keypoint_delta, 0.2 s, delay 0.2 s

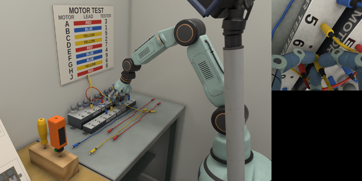R -93 516 1112, -33 92 20, -79 -38 48, 8, tips 0 -11 143, 11 5 132, -12 5 132. Base. Camera 587, 1 37 93, 100 -3 0

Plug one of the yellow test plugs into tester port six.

R499514499495497506509504498t500503499i487495491m513497491 B500500500
